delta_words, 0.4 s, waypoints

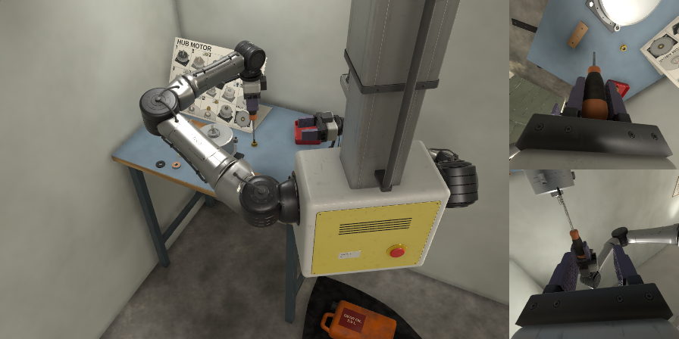R 122 914 1132, -99 0 -10, 10 0 -99, 56. L -42 840 1179, 0 100 0, -5 0 100, 29. Base. Camera 1922, -3 69 72, 100 4 0

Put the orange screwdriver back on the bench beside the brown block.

R right 0 tipaway 0 L right 55 down 21 near 36 ccw 51 close 6 B500500500
